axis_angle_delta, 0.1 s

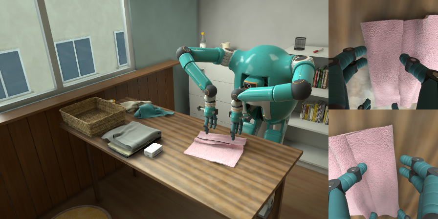R 430 -120 811, 2 0 -100, -99 -16 -2, 57, tips 0 -38 146, 12 37 147, -12 36 147. L 402 33 811, 0 0 -100, 99 17 0, 57, tips 0 38 145, 12 -37 147, -12 -36 147. Base. Camera 1603 653 1557, -66 -64 -40, -67 74 -6

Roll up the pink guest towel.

right position: -0.1 -1.5 -0.5; rotation: 0.06 -0.40 0.91 2.5; gripper: 5.4; thumb: 0.0 0.3 0.0; index: 0.0 -0.3 0.0; middle: 0.0 -0.2 0.0
left position: -1.4 0.5 -0.5; rotation: 0.08 -0.45 0.89 2.3; gripper: 5.4; thumb: 0.0 -0.3 0.0; index: 0.0 0.2 0.0; middle: 0.0 0.2 0.0
base: 0.0 0.0 0.0
